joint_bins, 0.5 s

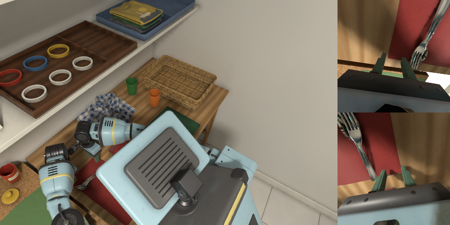R joints 125 -4 -92 32 95 -92 -54, 668 -44 834, -5 0 -100, 100 -1 -5, 40. L joints 126 5 -94 42 95 -91 -54, 673 95 837, -3 0 -100, -100 1 3, 42. Torso joints 300. Base. Camera 74 288 1867, 33 -59 -74, -83 -56 7

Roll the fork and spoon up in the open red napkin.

122 124 128 119 124 133 123 93 122 127 128 125 125 133 127 97 128 128 128 128
